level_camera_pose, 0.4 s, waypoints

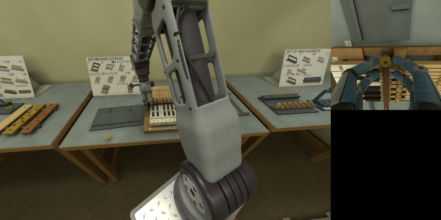R -109 443 571, 7 100 0, -10 1 99, 31, tips 18 -24 147, 18 24 147, -18 23 146, -18 -23 147. Base. Head -35 43. Camera 542, 0 68 74, 100 0 0
R473611393507600500490501599031t500500500i500500500m500500500r500500500 B500500500 E500500

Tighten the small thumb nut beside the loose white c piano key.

R470611396503600506412500547033t500500499i500500501
